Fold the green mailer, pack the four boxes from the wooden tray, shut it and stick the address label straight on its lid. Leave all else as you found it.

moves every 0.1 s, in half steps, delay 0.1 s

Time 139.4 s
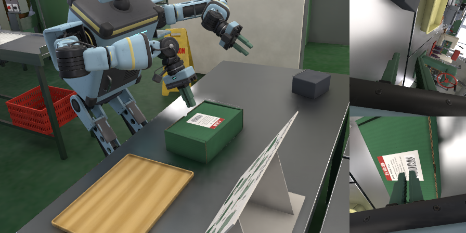C529 R502644533533591476426541554014e411591518 L566628615567550445538413468030e544601721

R411470519513508516532
R413476517513508516500
R446486511509506511500e466486496
R482496505e490490500
hold
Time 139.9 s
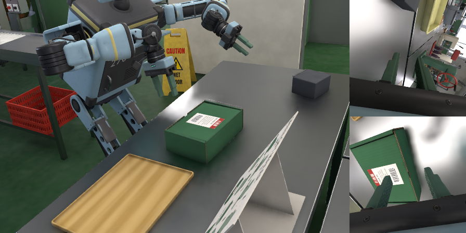C529 R482636536521596483426527561060e398587516 L566628614567550445538413468030e544600721

R500502500
hold
hold
R500500500
L499500502
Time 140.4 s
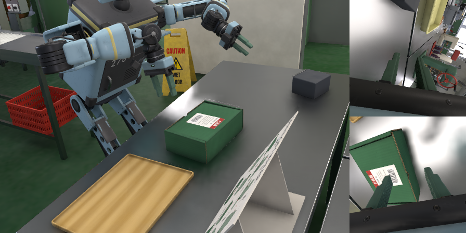C529 R482636537520597484426526562060e399587516 L566628615567550445538413468030e544601721

hold
hold
hold
hold
hold
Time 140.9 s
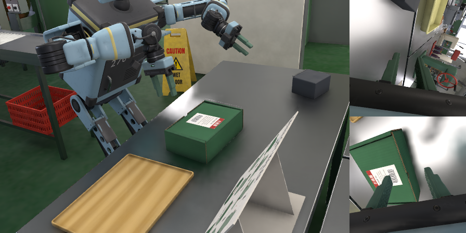C529 R482636537520597484426526562060e399587516 L566628615567550445538413468030e544601721

hold
hold
hold
hold
hold
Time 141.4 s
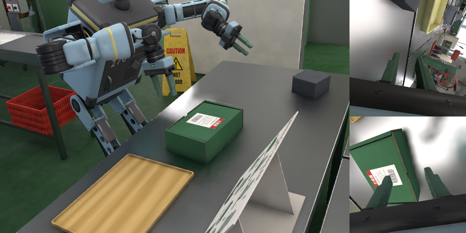C529 R482636537520597484426526562060e399587516 L566628615567550445538413468030e544601721

done
